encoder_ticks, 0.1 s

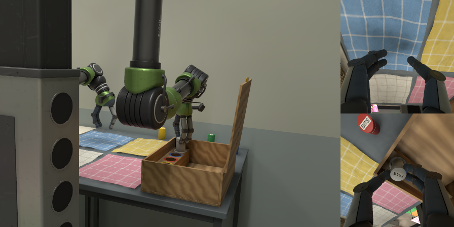R joints 4 -10 116 30 -78 132, 457 -183 910, 0 0 -100, -71 -71 0, 26, tips 0 -21 145, 12 21 146, -12 22 147. L joints 7 16 84 40 -101 89, 574 219 888, 0 0 -100, -1 -100 0, 44, tips 0 31 146, 12 -30 147, -12 -30 147. Torso joints 713. Base. Camera -591 -529 1200, 92 35 -18, 36 -93 5
2090,1929,3371,2392,1166,3551,26,0,-21,145,12,21,146,-12,22,147,2132,2225,2999,2504,896,3065,44,0,31,146,12,-30,147,-12,-30,147,713,0,0,2048

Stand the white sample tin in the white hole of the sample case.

2090,1927,3357,2395,1180,3542,11,0,-12,142,12,14,144,-12,14,144,2132,2225,2999,2504,896,3065,44,0,31,146,12,-31,147,-12,-31,147,713,0,0,2048
